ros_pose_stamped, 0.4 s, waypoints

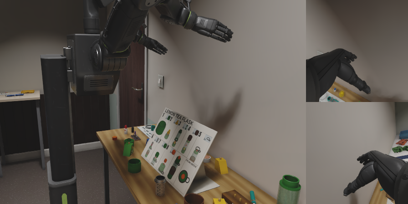R 471 -276 617, 85 31 -43, 33 -94 -4, 81, tips 13 -10 103, 18 89 104, 3 90 105, -11 90 102, -24 88 86. L 494 250 536, 47 -69 -55, -79 -60 7, 81, tips 13 10 103, 18 -89 104, 3 -89 105, -11 -90 102, -24 -88 86. Base. Camera -158 -1063 586, 40 88 -24, 91 -41 2
right_pose: {position: {x: 0.4707, y: -0.2757, z: 0.6172}, orientation: {x: -0.836, y: -0.130, z: -0.523, w: 0.105}}
right_gripper: {position: 0.0806}
right_thumb: {thumb_x: 0.0125, thumb_y: -0.0103, thumb_z: 0.1033}
right_index: {index_x: 0.0178, index_y: 0.0890, index_z: 0.1043}
right_middle: {middle_x: 0.0033, middle_y: 0.0896, middle_z: 0.1053}
right_ring: {ring_x: -0.0106, ring_y: 0.0899, ring_z: 0.1022}
right_little: {little_x: -0.0237, little_y: 0.0879, little_z: 0.0858}
left_pose: {position: {x: 0.4938, y: 0.2498, z: 0.5359}, orientation: {x: 0.796, y: -0.376, z: 0.410, w: 0.239}}
left_gripper: {position: 0.0806}
left_thumb: {thumb_x: 0.0126, thumb_y: 0.0103, thumb_z: 0.1033}
left_index: {index_x: 0.0178, index_y: -0.0890, index_z: 0.1043}
left_middle: {middle_x: 0.0033, middle_y: -0.0895, middle_z: 0.1053}
left_ring: {ring_x: -0.0106, ring_y: -0.0901, ring_z: 0.1021}
left_little: {little_x: -0.0237, little_y: -0.0879, little_z: 0.0858}
base: {forward: 0.0000, left: 0.0000, turn_left: 0.000}

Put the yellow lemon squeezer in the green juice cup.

right_pose: {position: {x: 0.4756, y: -0.2723, z: 0.6163}, orientation: {x: -0.836, y: -0.130, z: -0.522, w: 0.105}}
left_pose: {position: {x: 0.4984, y: 0.2530, z: 0.5336}, orientation: {x: 0.796, y: -0.375, z: 0.410, w: 0.240}}
base: {forward: 0.0002, left: 0.0002, turn_left: 0.000}
